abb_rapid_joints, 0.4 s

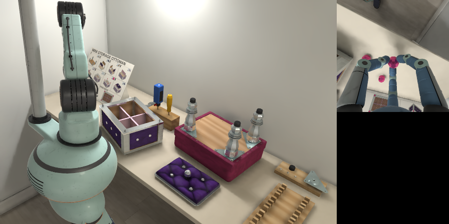R joints -61 47 111 -11 19 -14, 215 405 59, 1 0 -100, 8 100 0, 19, tips 0 -16 146, 16 9 146, -16 9 146. Torso joints 321. Base. Camera -496 -825 903, 67 54 -51, 66 -75 6
MoveAbsJ [-60.8,47.4,111.3,-11.1,19.3,-14.4], vmax, fine, tool0;
g_MoveTo 19.4;
Set_thumb [0.0,-16.4,145.8];
Set_index [16.3,8.7,146.0];
Set_middle [-16.0,9.0,146.2];
Set_torso [321.3];
Set_base [0.0,0.0,0.0];

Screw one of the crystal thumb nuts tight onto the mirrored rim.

MoveAbsJ [-60.9,34.0,113.7,-6.9,30.6,-19.4], vmax, fine, tool0;
g_MoveTo 4.8;
Set_thumb [0.0,-4.9,140.2];
Set_index [0.1,-0.2,137.2];
Set_middle [-0.2,0.0,137.3];
